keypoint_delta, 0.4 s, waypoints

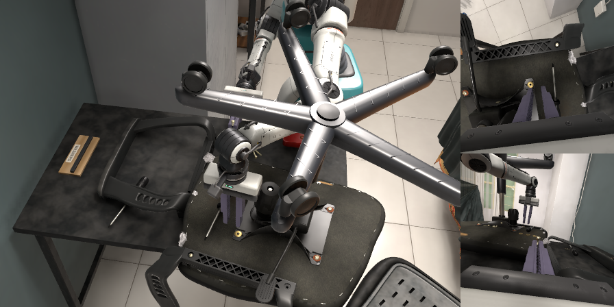R 27 996 1095, -23 0 -97, -97 0 23, 4. L 24 976 724, 2 100 -1, -94 2 33, 21. Base. Camera 1845, 1 72 70, 100 -2 0

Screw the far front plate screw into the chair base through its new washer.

R499500497496501500505501498 L467483584505500500506498501 B500500500
